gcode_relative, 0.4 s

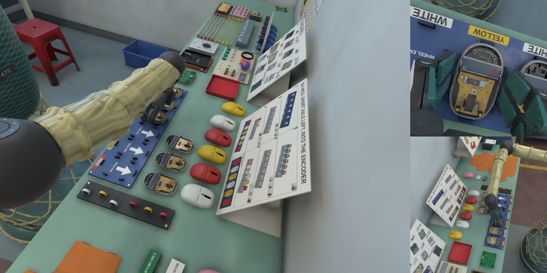R 560 173 35, -32 1 -95, 4 100 0, 71. Camera 837 -395 632, -7 66 -75, 96 25 13

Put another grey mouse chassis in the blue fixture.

G91 G1 X34.3 Y-21.9 Z27.2 A0.0 B0.0 C-0.5 S71.1
